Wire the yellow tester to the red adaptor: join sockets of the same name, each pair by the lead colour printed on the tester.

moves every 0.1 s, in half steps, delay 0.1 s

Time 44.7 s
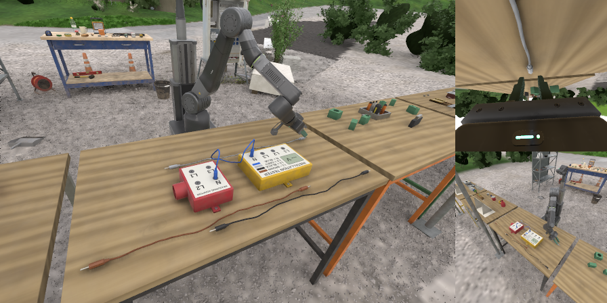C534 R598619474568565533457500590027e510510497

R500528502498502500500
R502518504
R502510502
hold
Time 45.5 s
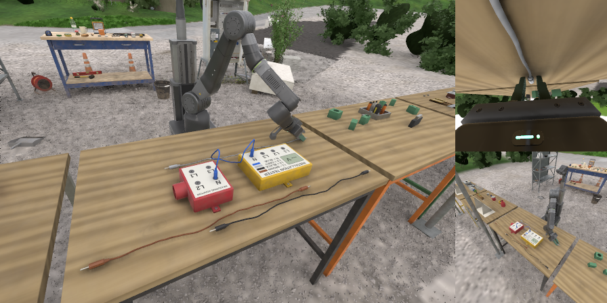C534 R598624474569566531458500591013e513512495

hold
hold
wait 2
R500480500496500500500
R498456498490500497500
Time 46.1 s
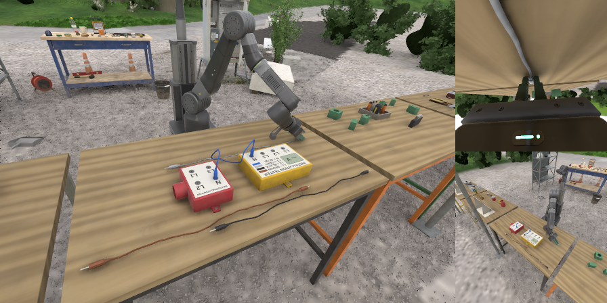C534 R598624474569566531458500591011e513512495

R493438491478498496500
R488436485468496494500
R482440480464494496500
R479448475462494498500
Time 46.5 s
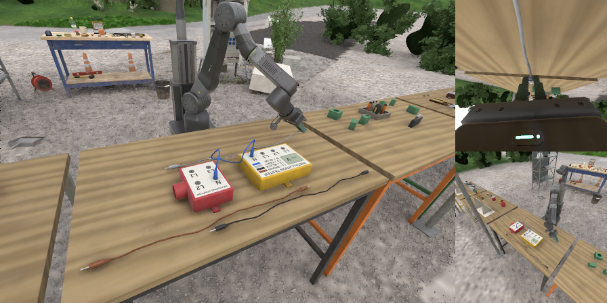C534 R595610471571568521457518588011e504506502

R475454473462494500500
R473460473464494502500
R471466471464494502500
R469470468463492504500
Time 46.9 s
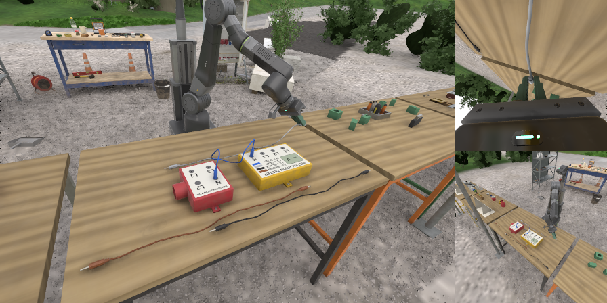C534 R590600464570571504452542577011e493500509

R467472468463492508500
R467476468463492510500
R467478468465492510500
R466480466467492510500
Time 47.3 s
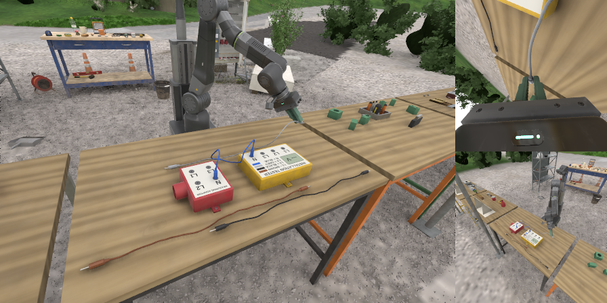C534 R582594456566574489445558560011e486498514

R464484466466492512500
R464484466466492516500
R462488466466490518500
R462490466468490519500
